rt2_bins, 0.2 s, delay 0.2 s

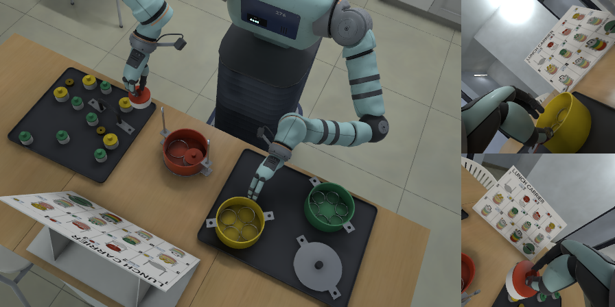R 583 -193 273, 1 -1 -100, 99 -15 1, 3, tips 13 28 104, 13 49 105, 6 38 53. L 629 170 91, 51 -4 -86, -85 7 -52, 26, tips 13 -20 104, 18 -59 105, 3 -59 105. Base. Camera 1118 222 1125, -48 -13 -87, -40 91 8

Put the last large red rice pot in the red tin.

0 122 153 110 127 128 132 255 128 128 128 128 128 128 128 128 128 128 128 128 128 128 128 171 128 128 128 128 128 128 128 128 128 128 128 128
